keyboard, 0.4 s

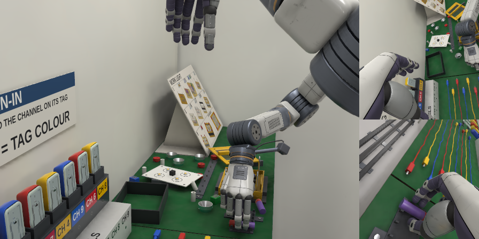R 166 515 994, 0 100 -1, -22 -1 -98, 27, tips 15 26 124, 23 68 126, 6 67 125, -10 40 66, -22 39 60. L 36 59 779, 0 100 0, 22 0 -98, 96, tips 15 12 123, 21 -106 124, 4 -106 125, -13 -107 122, -28 -104 102. Base. Camera 538, 0 25 97, 100 -2 0

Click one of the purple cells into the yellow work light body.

R> f1 s1 x10 thumb 0 5 -1 index 0 -6 0 middle 0 -5 -1
